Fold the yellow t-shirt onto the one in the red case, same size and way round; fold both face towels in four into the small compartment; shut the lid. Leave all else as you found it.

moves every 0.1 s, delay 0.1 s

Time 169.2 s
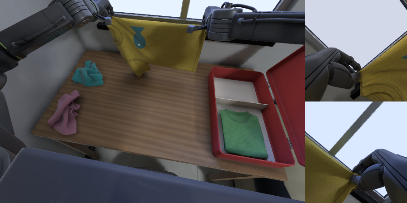C559 R550573378509587549516450585000t513541602i518549606m504547605r489541602l476542592e596528286 L456573396509587549484550415000t514454599i521450606m504454604r490458602l477456592e394556301 E510558

R496525473498498499500 L496524472
R496525473498498499500e507508497 L496524472498500501500
R496525472498498499500e505508498 L496525472498500501500
R496525472498498500500e505508498 L496524473
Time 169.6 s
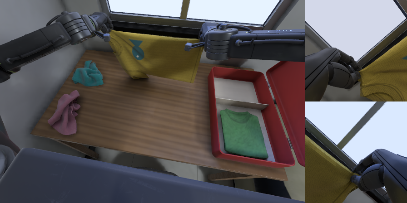C559 R548582369509587548513451586000t513541602i518549606m504547605r489541602l476542592e600532284 L454582386509587548484549414000t514454599i521450606m504454604r490458602l477456592e389559295 E510558

R496525472498498500500 L496525473498500500500
R496524473497498500500 L496524473497501500500
R497520477 L497521477
R497516482498499499500 L497516482
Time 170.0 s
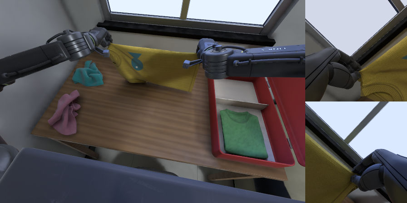C559 R546591360508588546511453588000t513541602i518549606m504547605r489541602l476542592e602535283 L453591377509588546484547413000t514454599i521450606m504454604r490458602l477456592e385560290 E510558

R498509489 L499509489
hold
hold
R501500499
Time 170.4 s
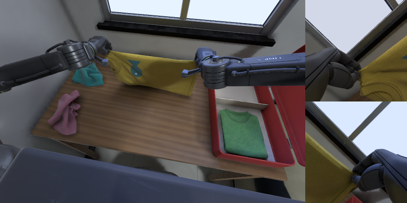C559 R545595355509589545510455589000t513541602i518549606m504546605r489541602l476542592e602537283 L452595373509589545483546413000t514454599i521450606m504454604r490458602l477456592e383561287 E510558

hold
hold
hold
hold
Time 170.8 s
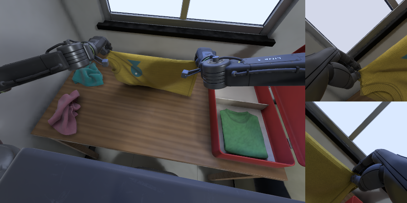C559 R545595355508589544510455589000t513541602i518549606m504546605r489541602l476542592e602537283 L452595373509589545483546413000t514454599i521450606m504454604r490458602l477456592e383560287 E510558

L501499500
hold
hold
hold
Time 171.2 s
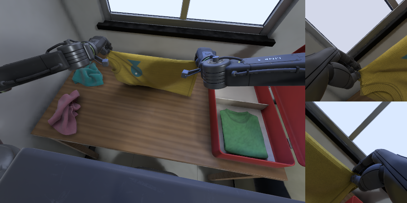C559 R545595355509589544510455589000t513541602i518549606m504547605r489541602l476542592e602537283 L452595373509589545483546413000t514454599i521450606m504454604r490458602l477456592e383561287 E510558

hold
R500497495500499500500 L500496495
R499494491 L499494491499499500500
R499491485499498499500 L498490485
R498489480499498499500e506492493 L497489479
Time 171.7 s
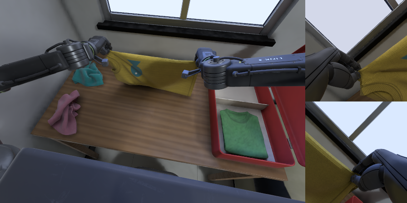C559 R545594354508589544509455589000t513541602i518549606m504546605r489541602l476542592e603537283 L452594372509589545483545412000t514454599i521450606m504454604r490458602l477456592e383560287 E510558

R497492475499497499500e507492492 L496492474499500501500
R496498471499496499500e505495493 L496498471
R495507470499495498500 L495506470
R495514470499495498500 L495513470499500500500
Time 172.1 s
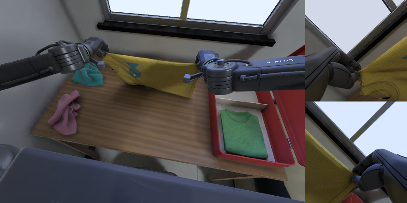C559 R544592347508590544506456590000t513541602i518549606m504546605r489541602l476542592e605534280 L451592364508590544484544412000t514454599i521450606m504454604r490458602l477456592e380557282 E510558

R496520471498496498500 L496519471498500500500
R496522472498497498500 L496522472
R496524474498497499500e500512503 L496524473498500500500
R496524475498497499500 L496524474497500500500
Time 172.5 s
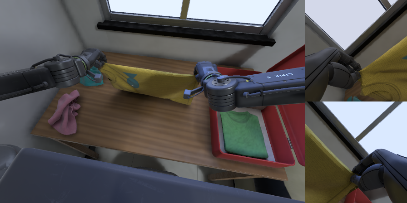C559 R542598337508590542500457590000t513541602i518549606m504546605r489541602l476542592e606537280 L449597355508590543484543411000t514454599i521450606m504454604r490458602l477456592e377556276 E510558

R497521478498497499500 L497521478
R498516483498498499500 L498515483
R499509489 L499509490
hold
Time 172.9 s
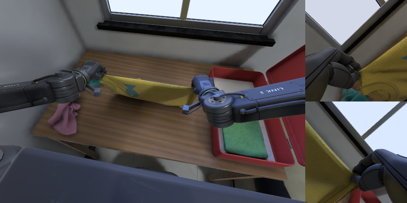C559 R541605329508591541496459591000t513541602i518549606m504546605r489541602l476542592e606542281 L447605347508591540484541410000t514454599i521450606m504454604r490458602l477456592e375555273 E510558

R500501498
hold
hold
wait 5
R502495504501501501500 L501495503
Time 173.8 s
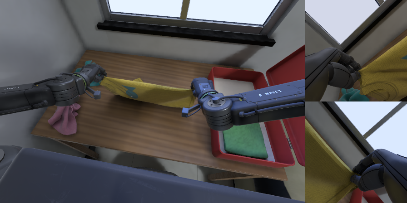C559 R540607328508591540496460592000t513541602i518549606m504546605r489541602l476542592e606543281 L447606346508591540484541410000t514454599i521450606m504454604r490458602l477456592e375555272 E510558

R503489509501502501500 L502489509501500500500
R505482517502504502500 L504482517502500500500
R506477523503505502500e499486499 L505477523502500500500
R507474527503506502500e497484500 L506474527503500500500
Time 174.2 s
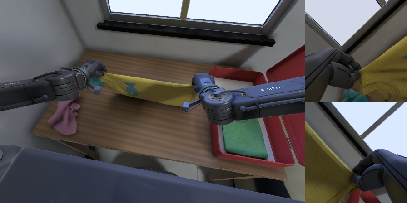C559 R541603332507591541500459591000t513541602i518549606m504546605r489541602l476542592e606541280 L448603350508591541484542411000t514454599i521450606m504454604r490458602l477456592e376556274 E510558

R507473528504506502500e497485500 L505473528503500500500
R506474528504506503500e497488501 L505475528504500500500e507501518
R506477527504506503500 L506477528
R506479527504506503500 L506479528504500499500
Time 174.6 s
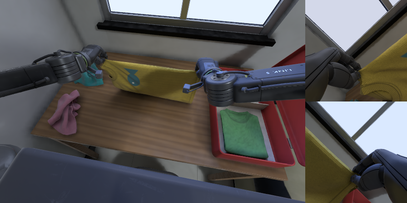C559 R544594343508589544507455589000t513541602i518549606m504547605r489541602l476542592e606536280 L450594360508590544484544412000t514454599i521450606m504454604r490458602l477456592e378557279 E510558

R506482528504506502500 L506481528
R506483528504506502500 L505483528504500499500
R506484527504505502500e492495506 L505484527503500500500
R505486523503505502500 L504486523503500500500
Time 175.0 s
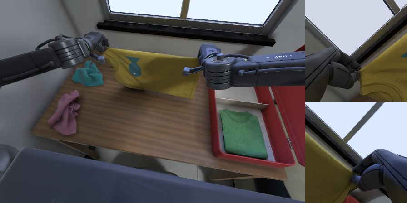C559 R546588353509588547515452586000t513541602i518549606m504547605r489541602l476542592e604534281 L452588370508588547484547413000t514454599i521450606m504454604r490458602l477456592e381557285 E510558

R504489517503504502500 L504489517
R503493509 L502493510502500500500
R501497503
hold
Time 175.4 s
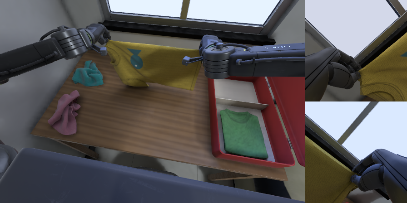C559 R547584359509587549520450584000t513541602i518549606m504547605r489541602l476542592e602533283 L453585376509587548484549414000t514454599i521450606m504454604r490458602l477456592e384558289 E510558

hold
R501499499
hold
hold
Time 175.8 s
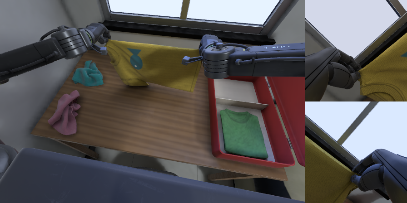C559 R547584359509587549520450584000t513541602i518549606m504547605r489541602l476542592e602533283 L453584377509587549484550415000t514454599i521450606m504454604r490458602l477456592e384558289 E510558

hold
hold
hold
hold
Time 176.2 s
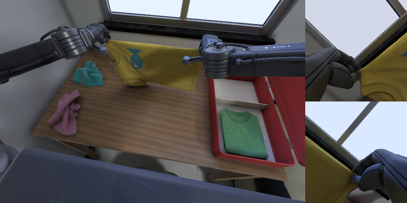C559 R547584359509586549520450584000t513541602i518549606m504547605r489541602l476542592e602533283 L453584377508587549484550415000t514454599i521450606m504454604r490458602l477456592e384558289 E510558

R501500499
hold
hold
R501499499
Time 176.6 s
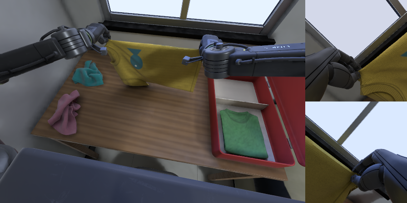C559 R547585359509587549520450584000t513541602i518549606m504547605r489541602l476542592e602533283 L453584377508587549484550415000t514454599i521450606m504454604r490458602l477456592e384558289 E510558

hold
hold
R497510478 L497510478500500499500
R494520458499499500500e505508497 L493520458
